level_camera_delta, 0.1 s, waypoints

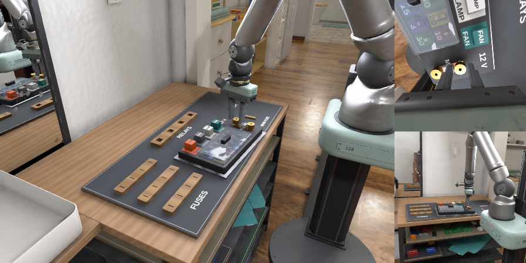R 131 449 890, 0 100 0, -74 0 68, 30. Base. Camera 521, 0 49 87, 100 0 0

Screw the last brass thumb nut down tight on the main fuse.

R500500501500448500500 B500500500
